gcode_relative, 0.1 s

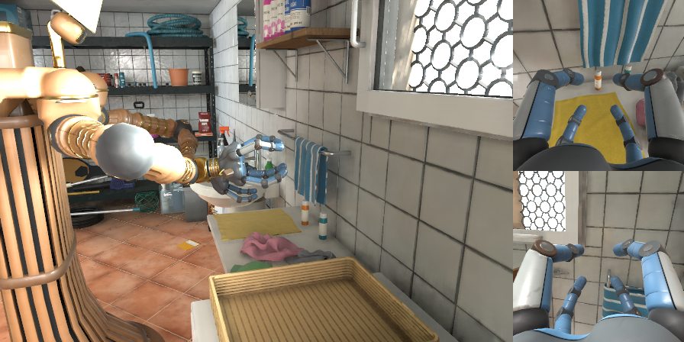R 652 -400 375, 93 -34 15, 34 61 -71, 80, tips 0 -50 179, 50 0 179, 0 50 179, -50 0 179. L 695 -18 178, 93 -27 -24, -3 -73 69, 79, tips 0 49 179, 50 0 179, 0 -49 179, -50 0 179. Base. Camera 264 -1393 611, 29 92 -25, 95 -31 -1

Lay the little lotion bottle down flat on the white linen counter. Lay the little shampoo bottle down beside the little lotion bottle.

T1 G91 G1 X4.8 Y11.0 Z-15.3 A0.3 B1.6 C2.1 S79.9
T2 G91 G1 X0.8 Y0.2 Z-0.5 A0.0 B-0.2 C0.0 S79.8
